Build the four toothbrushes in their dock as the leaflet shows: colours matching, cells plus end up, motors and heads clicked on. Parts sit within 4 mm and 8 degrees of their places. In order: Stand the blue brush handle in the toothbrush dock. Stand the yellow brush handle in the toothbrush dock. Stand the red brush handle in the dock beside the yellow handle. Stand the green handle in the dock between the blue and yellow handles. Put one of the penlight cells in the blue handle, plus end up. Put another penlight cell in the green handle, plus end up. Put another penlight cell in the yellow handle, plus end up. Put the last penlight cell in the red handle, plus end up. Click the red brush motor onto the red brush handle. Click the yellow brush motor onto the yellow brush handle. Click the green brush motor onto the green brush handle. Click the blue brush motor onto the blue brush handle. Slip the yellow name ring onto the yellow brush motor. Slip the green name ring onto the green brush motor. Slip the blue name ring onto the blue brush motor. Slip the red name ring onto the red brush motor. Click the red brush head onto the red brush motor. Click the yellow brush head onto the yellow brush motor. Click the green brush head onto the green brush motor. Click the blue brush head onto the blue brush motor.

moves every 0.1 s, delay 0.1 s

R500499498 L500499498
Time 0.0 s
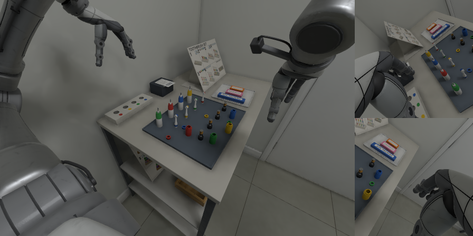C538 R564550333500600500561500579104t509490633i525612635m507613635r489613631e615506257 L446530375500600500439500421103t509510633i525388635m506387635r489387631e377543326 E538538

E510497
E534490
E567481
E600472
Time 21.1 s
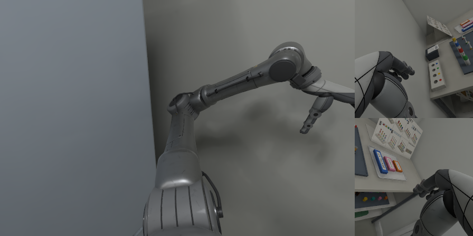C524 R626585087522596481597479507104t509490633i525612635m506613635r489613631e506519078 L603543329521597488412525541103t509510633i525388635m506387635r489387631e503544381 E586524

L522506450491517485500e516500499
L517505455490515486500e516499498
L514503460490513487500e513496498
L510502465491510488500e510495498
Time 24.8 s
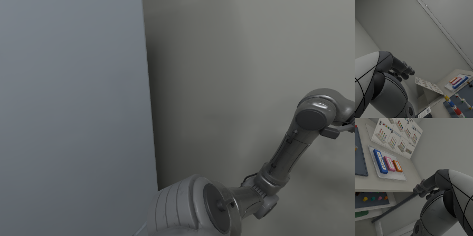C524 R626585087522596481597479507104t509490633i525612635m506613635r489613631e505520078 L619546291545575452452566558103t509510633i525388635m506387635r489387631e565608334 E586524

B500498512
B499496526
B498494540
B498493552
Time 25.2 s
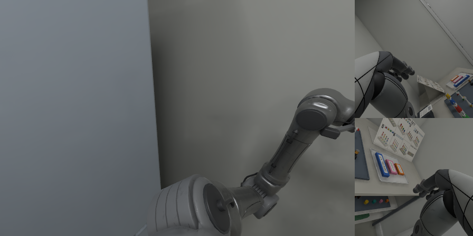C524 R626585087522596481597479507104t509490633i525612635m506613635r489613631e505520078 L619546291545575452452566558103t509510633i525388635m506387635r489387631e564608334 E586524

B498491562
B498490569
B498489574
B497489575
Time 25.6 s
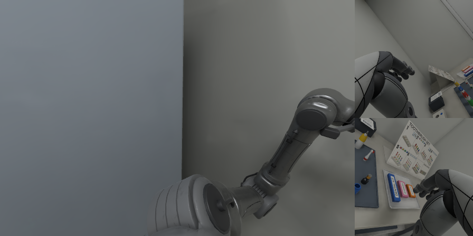C524 R626585087522596481597479507104t509490633i525612635m506613635r489613631e505520078 L619546291545575452452566558103t509510633i525388635m506387635r489387631e564608334 E586524

B497490572
B498491566
B498491558
B498493547
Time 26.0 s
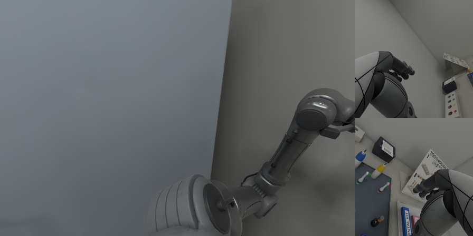C524 R626585087522596481597479507104t509490633i525612635m506613635r489613631e505520078 L619546291545575452452566558103t509510633i525388635m506387635r489387631e565608334 E586524

B499495534
B500497519
hold
hold
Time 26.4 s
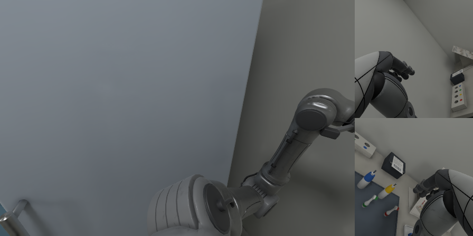C524 R626585087522596481597479507104t509490633i525612635m506613635r489613631e505520078 L619546291545575452452566558103t509510633i525388635m506387635r489387631e564608334 E586524

hold
hold
E496500
E481502
E458505
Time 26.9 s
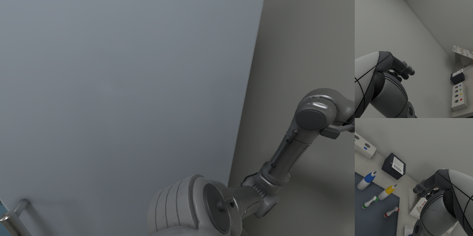C524 R627585088522596482597479508104t509490633i525612635m506613635r489613631e506520078 L619546292546575453452566558103t509510633i525388635m506387635r489387631e564608335 E586524

E430508
E402511
E377513
E356516
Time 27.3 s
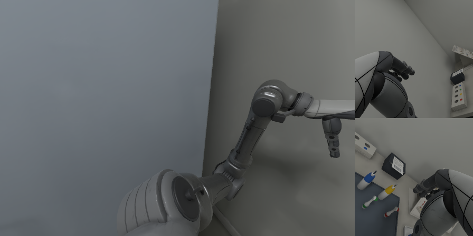C526 R662584134527596489590479537104t509490633i525612635m506613635r489613631e550519088 L593545325558575469436566541103t509510633i525388635m506387635r489387631e528607350 E568526

E340518
E329519
E325519
E327519
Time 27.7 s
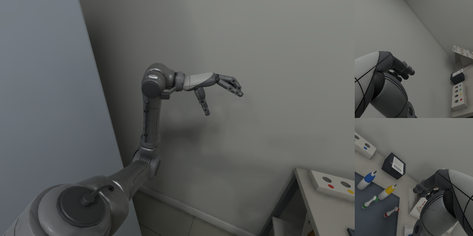C530 R685582242528596506555479581104t509490633i525612635m506613635r489613631e618517142 L522543363565575506425566498103t509510633i525388635m506387635r489387631e454606347 E534530

E336518
E349517
E368514
E392512
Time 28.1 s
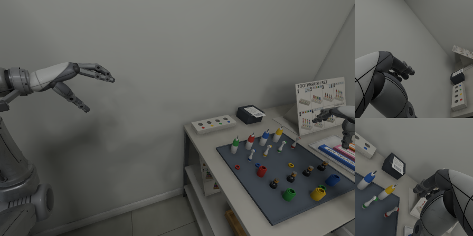C535 R618580373516596524480479596104t509490633i525612635m506613635r489613631e642515254 L417541341542575551448566445103t509510633i525388635m506387635r489387631e381604281 E489535

E419509
E449506
hold
hold
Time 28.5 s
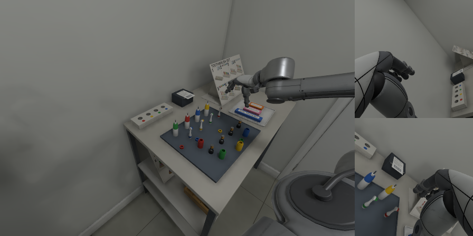C537 R565579404507596528451479584104t509490633i525612635m506613635r489613631e626514300 L385541309523575562469566431103t509510633i525388635m506387635r489387631e370603241 E470537

hold
hold
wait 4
Rr499486501
Rr499458493
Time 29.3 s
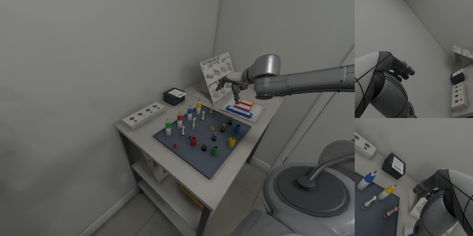C537 R558579407506596528448479582104t509490633i525612635m506613635r489613631e623514305 L382540305521575562471566430103t509510633i525388635m506387635r489387631e369603236 E468537

Ri501500500r500435465
Rr501446446
Rr502473452
hold
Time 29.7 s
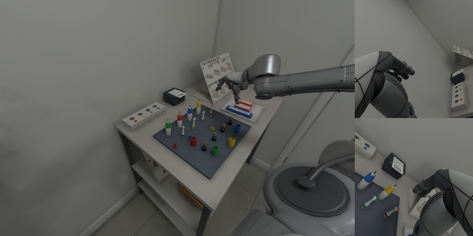C537 R558579407506596528448479582104t509490633i526612635m506613635r489543582e623514305 L382540305521575562471566430103t509510633i525388635m506387635r489387631e369603236 E468537

Rr501499492
Rt500503501i500499500m500499500r500501495
R500499498500499500500t501506501i500495501m500496500
R501500498499498500500t501509501i500492501m500492500
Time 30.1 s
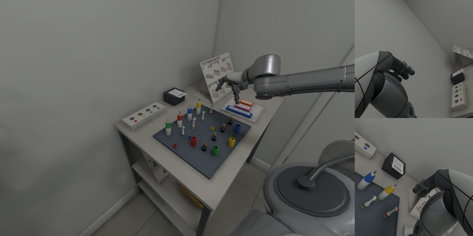C537 R558579407506596528447479582104t509491633i526611635m506612635r489543573e623514305 L382540305521575562471566430103t509510633i525388635m506387635r489387631e369603236 E468537

R504503497497497500500t502510500i500490500m500490500
R506506496497496500500t502509500i500490500m500489500
R509509494496494500500t501509499i500491499m500489500
R512512493495493500500t502509500i500490500m500489500
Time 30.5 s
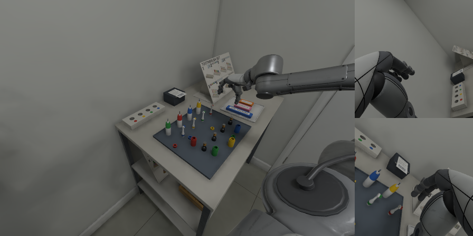C537 R561582405504597524442483580077t511505634i526597636m506598635r489543571e623513304 L382541305521575562471566430103t509510633i525388635m506387635r489387631e369603236 E468537

R515517491494492500500t502510500i500490500m500489500
R518522489493490500500t502511500i500489500m500489500
R521525488493490500500t502510500i500489500m500489500
R520526488493490500500t500501500i500499500m500497500
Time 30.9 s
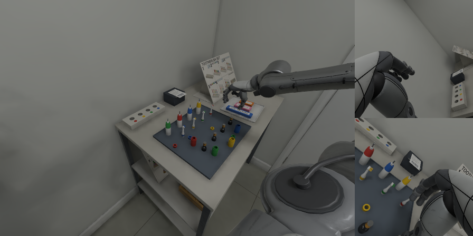C537 R568592401501599515432489572051t513517634i526584635m506585635r489543571e623513303 L382540305521575562471566430103t509510633i525388635m506387635r489387631e369603236 E468537

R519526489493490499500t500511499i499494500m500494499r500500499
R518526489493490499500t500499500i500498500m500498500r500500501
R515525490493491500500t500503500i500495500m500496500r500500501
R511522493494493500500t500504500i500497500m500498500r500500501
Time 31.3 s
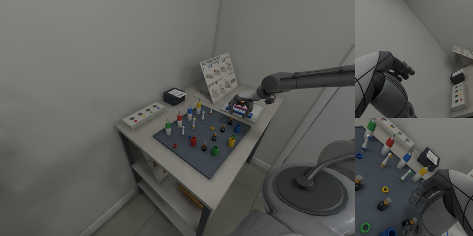C537 R576604397500600506422496563044t514520634i525580636m506580635r489543572e623515306 L382540305521575562471566430103t509510633i525388635m506387635r489387631e369603236 E468537

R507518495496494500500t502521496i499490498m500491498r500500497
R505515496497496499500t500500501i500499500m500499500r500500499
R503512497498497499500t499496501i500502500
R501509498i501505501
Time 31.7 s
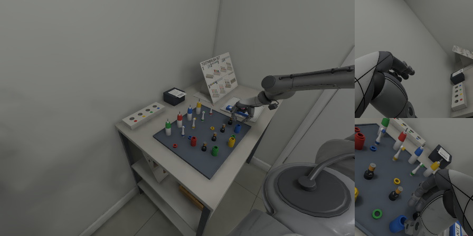C537 R578611395500600501418499557034t515527634i525576635m506577635r489543571e621518310 L382540305521575562471566430103t509510633i525388635m506387635r489387631e369603236 E468537

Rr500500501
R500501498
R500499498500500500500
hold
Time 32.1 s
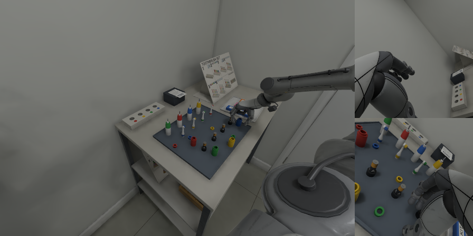C537 R578613395500600501418499557039t514523634i526578636m506578635r489543571e621518310 L382540305521575562471566430103t509510633i525388635m506387635r489387631e369603236 E468537

hold
R500495500500502500500
R500491500500505500500
R502490502500509500500
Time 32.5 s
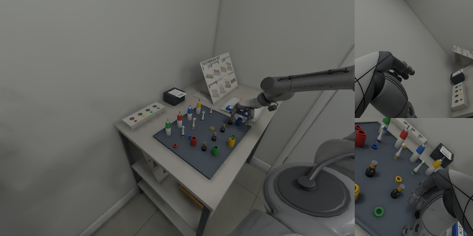C537 R578612396500600500419500559039t514523634i526578636m506578635r489543571e621518310 L382541305521575562471566430103t509510633i525388635m506387635r489387631e369603236 E468537

R503491505500513500500
R505493508500517500500
R506496510501519500500
R506498512501520500500
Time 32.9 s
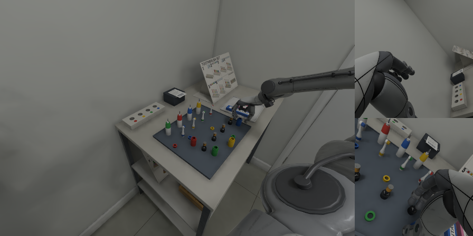C537 R581609399500600500436500577039t514523634i526578636m506578635r489543571e622516308 L382540305521575562471566430103t509510633i525388635m506387635r489387631e369603236 E468537

R506500513501520500500
R506501513501519500500
R506502513501519500500
R506503512501520500500
